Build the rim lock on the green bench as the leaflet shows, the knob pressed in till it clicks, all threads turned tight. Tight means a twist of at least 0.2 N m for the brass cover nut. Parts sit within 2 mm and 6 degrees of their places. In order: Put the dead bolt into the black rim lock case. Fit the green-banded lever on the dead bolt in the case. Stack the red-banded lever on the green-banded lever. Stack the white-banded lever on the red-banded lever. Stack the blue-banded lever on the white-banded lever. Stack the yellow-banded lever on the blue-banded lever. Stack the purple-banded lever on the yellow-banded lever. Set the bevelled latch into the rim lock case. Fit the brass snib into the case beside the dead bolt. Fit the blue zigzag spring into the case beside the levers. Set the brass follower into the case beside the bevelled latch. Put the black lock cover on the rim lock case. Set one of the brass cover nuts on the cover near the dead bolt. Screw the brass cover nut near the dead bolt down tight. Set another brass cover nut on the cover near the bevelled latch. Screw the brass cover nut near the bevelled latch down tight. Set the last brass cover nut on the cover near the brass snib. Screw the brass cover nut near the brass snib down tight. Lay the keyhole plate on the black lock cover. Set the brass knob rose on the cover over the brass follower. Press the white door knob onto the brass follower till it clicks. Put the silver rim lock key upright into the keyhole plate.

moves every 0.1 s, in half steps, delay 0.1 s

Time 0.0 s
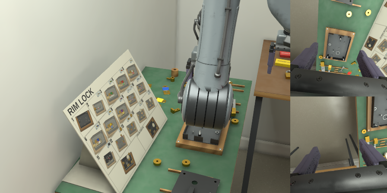C531 R608647520500600500405500532094e646611440 L544653506500600500405500532094e529608417

hold
B501500502
B502498507
B504496513
B506495520
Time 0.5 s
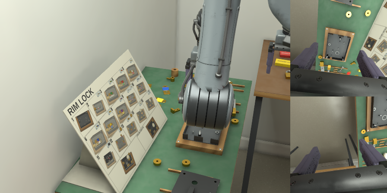C531 R607647520500600500405500530094e646611441 L543653505500600500405500530094e530608417

B508494527
B510492533
B512491539
B514489545
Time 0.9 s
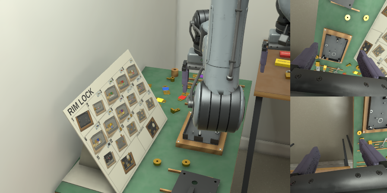C531 R602647523500600500402500522094e649611447 L540653503500600500402500522094e534608414

B516488551
B517487556
B519486560
B520485564
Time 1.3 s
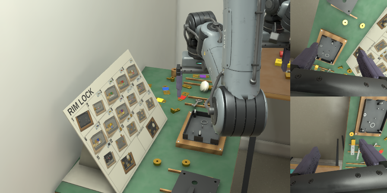C531 R593647529500600500400500506094e651611460 L535653498500600500400500506094e543608410

B522484568
B523484572
B524483575
B524482578
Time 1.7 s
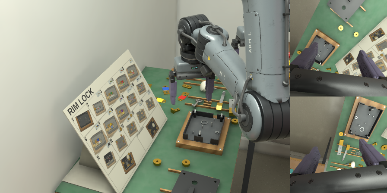C531 R580647533500600500401500484094e651611478 L530653491500600500401500484094e556608406

B525482580
B526482581
B526482581
B526482582
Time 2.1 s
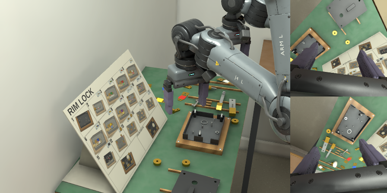C531 R563647535500600500408500460094e647611499 L526653482500600500408500460094e572608406

B526482582
B525482581
B525482580
B525482578
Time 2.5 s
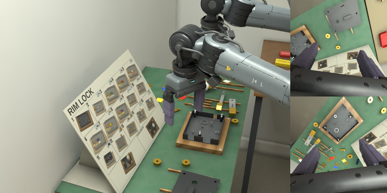C531 R547647532500600500422500438094e636611518 L524653471500600500422500438094e588608409

B524482576
B523483573
B522484569
B520485565
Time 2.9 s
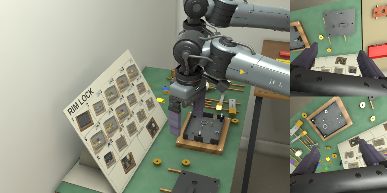C531 R533647526500600500438500421094e623611534 L525653461500600500438500421094e602608416

B519486561
B518487557
B516488552
B514489546
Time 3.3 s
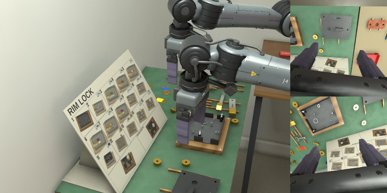C531 R523647519500600500454500411094e610611543 L527653454500600500454500411094e611608424

B512491540
B511492534
B509493528
B506495522
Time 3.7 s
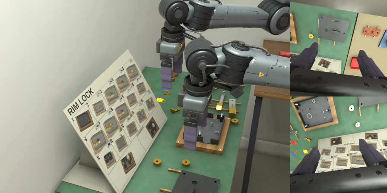C531 R518647513500600500465500406094e600611548 L529653449500600500465500406094e617608430

B504496515
B503498509
hold
hold
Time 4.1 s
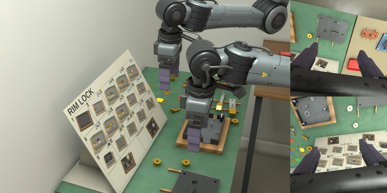C531 R516647511500600500469500405094e596611550 L530653448500600500469500405094e619608433

hold
hold
hold
hold
R504500524514490513500 L482500505492510506500
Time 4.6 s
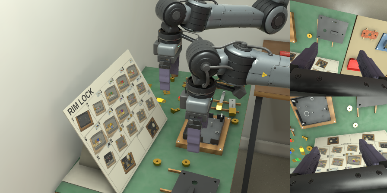C531 R516647511500600500469500405094e596611550 L530653447500600500469500405094e619608433

R508498550528478529500 L460498513483520514500
R513496576538466542500 L446498520476530521500
R520494588544454550500 L441498527471538525500
R527494596541448545500 L438498526469542529500
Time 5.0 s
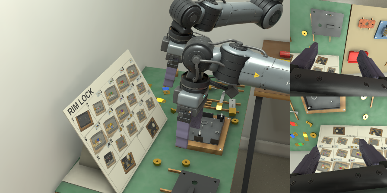C531 R518647521479596517482513402094e597611570 L523653450490599489456485411094e609608417

R534496595534446535500 L438500523473542531500
R534496584524452525500 L448500516478536528500
R531494576518458512500 L459498514483530521500
R528492568513460505500 L465498512487528516500
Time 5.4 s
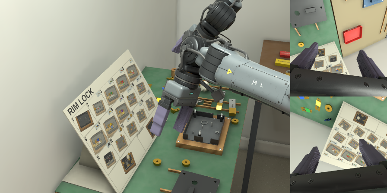C531 R525646541444579525513538408094e591592610 L510653455463589475439456434094e576597391

R535492575511458498500 L469498512489528515500
R541490591510454490500 L468498510489530515500
R547490596506452484500 L472498505487528514500
R549488595501452480500 L477500502486526512500
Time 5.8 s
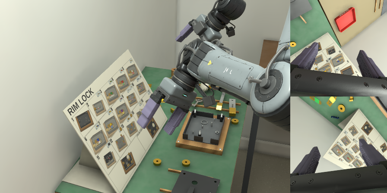C531 R533644559438578512542546422094e592567632 L503652457446581476433441454094e553584385

R554486592498456477500 L483500500487526509500
R551482591496460476500 L485496496487526506500
R553480590493462476500 L490494492488526504500
R556476592492466474500 L494492487486528500500
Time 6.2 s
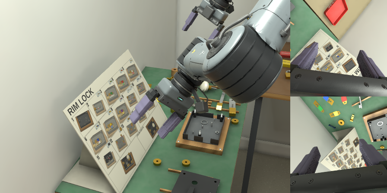C531 R544640579451587492573536441094e618547644 L498652456435573480431432474094e534570388

R558474594491470472500 L494488480487532492500
R556470592489472474500 L498484472490534482500
R552470583487476477500 L504480468497534471500e521422449
R547472572486482480500 L511478470504532463500
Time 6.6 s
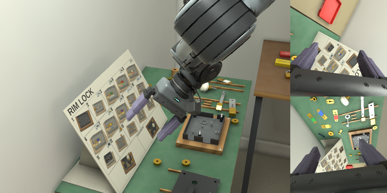C531 R557634600473593476590516459094e637537645 L497649452435576489424435498094e524553388

R536478553487488485500 L515476473510530462500
R523482537492494491500 L516474477513528462500
R512490521497496495500 L517470476513524462500
L519468475515522463500
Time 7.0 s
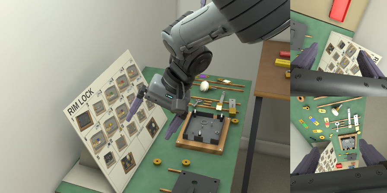C531 R566629612486593465595502468094e643534643 L500643446459591507410458514094e537541374

L518466473517520461500
L522464472519518460500
L522464475519514465500
L520466476519512468500
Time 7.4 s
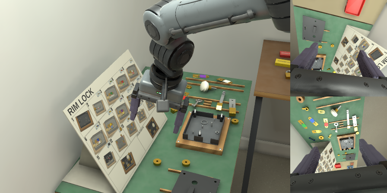C531 R566628613487593465595501469094e643534643 L504636440489597523405483525094e547535368

L515472483516510474500
L509478489512506482500
L507488493508502490500
L502496499
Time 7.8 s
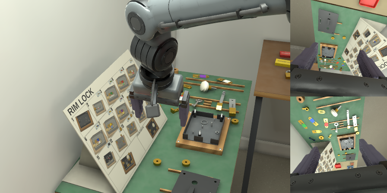C531 R566628613487593465595501469094e643534644 L508629436510593535405498531094e551534366

hold
hold
hold
E489501
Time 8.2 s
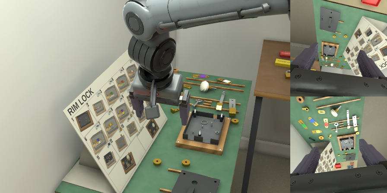C531 R566628613487593465595501469094e643534644 L508628436511592536405499531094e551534366

E465504
E434507
E403510
E377513
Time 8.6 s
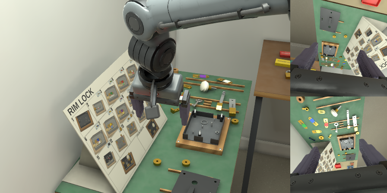C531 R566628613487593465595501469094e643534644 L508629436511593536405499531094e551534366

E359515
E351516
E355515
E369514
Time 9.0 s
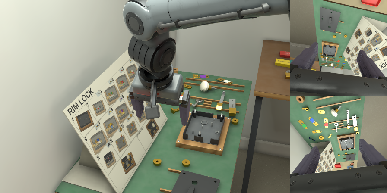C531 R566628613487593465595501469094e643534644 L508629436511593536405499531094e551534366

E392511
E423508
hold
hold
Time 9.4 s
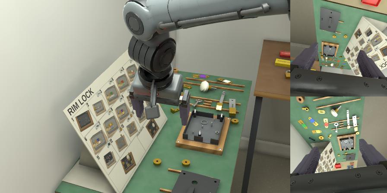C531 R566628613487593465595501469094e643534644 L508629436511593536405499531094e551534366

hold
hold
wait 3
R500502500
R500510500e500510500 L500508500e498510501
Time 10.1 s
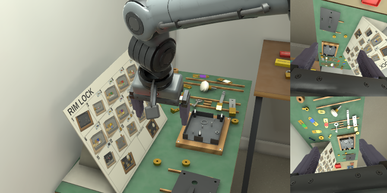C531 R566628613487593465595501469094e643534644 L508629436511593536405499531094e551534366

R500522500e500522500 L500522500e498524501
R500534500e500534500 L502536499e498536501
R500546500e498540501 L500546500e498540501
R500550500e498542501 L500548500e496542501
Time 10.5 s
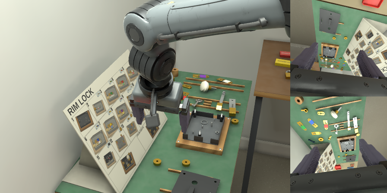C531 R566635613487593465595501469094e643539644 L508635436511593536405499531094e551539366

R500546500e498540501 L500546500e496540501
R500538500e500538500 L500538500e500538500
R501536502e502538499 L500536500e500538500
R501536502e502538499 L499538498e500540500
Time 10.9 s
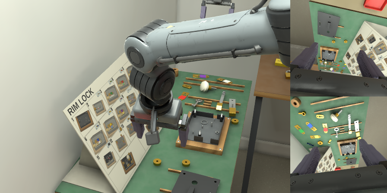C531 R566645613487593465595501469094e642548644 L508645436511593536405499531094e551548366

R500536500e500538500 L500538500e500540500
R500540500e500540500 L500538500e500540500
R500540500e500540500 L500540500e500540500
R500538500e500540500 L500538500e500540500
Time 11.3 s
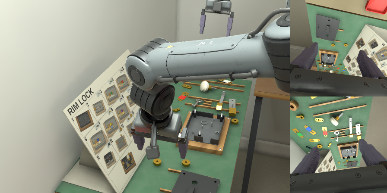C531 R567654613487593465595501469094e642556644 L508653436511593536405499531094e551556366

R500538500e500540500 L500538500e500540500
R500534500e502540499 L500534500e502540499
R500522500e504532499 L500522500e504532499
Le502516499
